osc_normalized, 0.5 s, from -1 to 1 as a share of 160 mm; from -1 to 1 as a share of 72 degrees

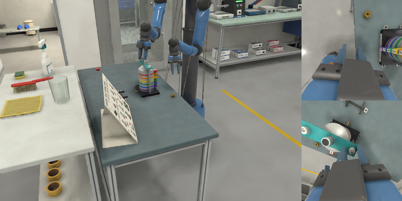R 645 68 231, 24 2 -97, 9 -100 0, 34. L 488 256 115, 29 32 -90, 74 -67 -1, 34. Base. Camera 1893 1248 822, -66 -58 -48, -65 76 -2

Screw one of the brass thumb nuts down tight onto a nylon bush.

[-0.106, -0.266, 0.112, -0.003, 0.002, 0.097, 0.28, 0.472, 0.274, -0.097, -0.124, 0.108, 0.020, -0.09, 0.000, 0.000, 0.000]
